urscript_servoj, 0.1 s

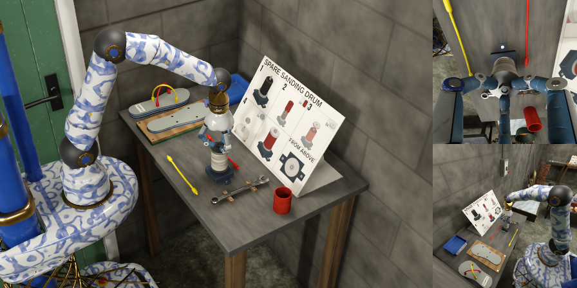R joints -1 19 -19 106 7 56 16, 475 -113 121, 1 -1 -100, 80 -60 1, 25, tips 0 -21 133, 18 10 132, -18 10 133. Torso joints 492. Base. Camera -240 -1244 1248, 41 65 -64, 85 -53 0
servoj([-0.0094, 0.3275, -0.3277, 1.8450, 0.1183, 0.9807, 0.2812])
rq_move(209)
set_thumb([0.000, -0.021, 0.133])
set_index([0.018, 0.010, 0.132])
set_middle([-0.018, 0.010, 0.133])
set_torso([0.492])
set_base([0.000, 0.000, 0.0000])

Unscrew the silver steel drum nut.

servoj([-0.0725, 0.3347, -0.4081, 1.8450, 0.1570, 0.9843, 0.7109])
rq_move(210)
set_thumb([0.000, -0.020, 0.133])
set_middle([-0.019, 0.010, 0.133])
